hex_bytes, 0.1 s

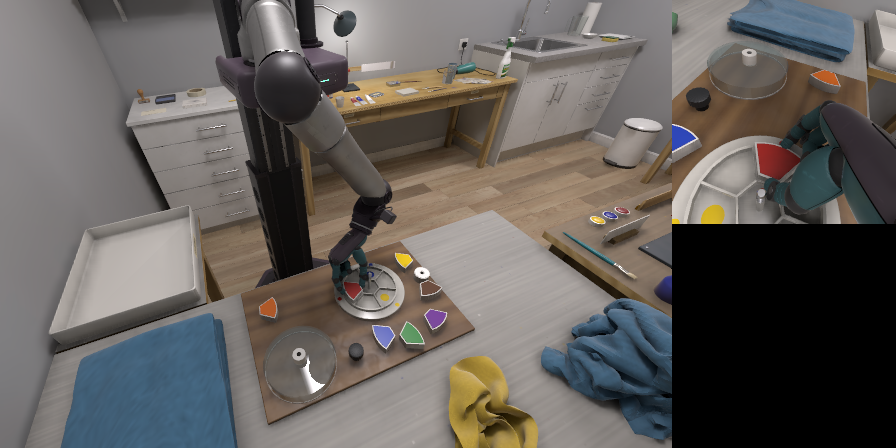R 20 593 468, 17 89 -43, -92 0 -38, 22, tips 15 21 124, 15 72 125, 6 45 63, -10 42 56, -22 42 51. Base. Camera 638, -2 64 77, 100 3 0

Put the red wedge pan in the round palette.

7F88097FD7F07FE81AEA580078D80D7F385A80D800800800800800800800800800800800800
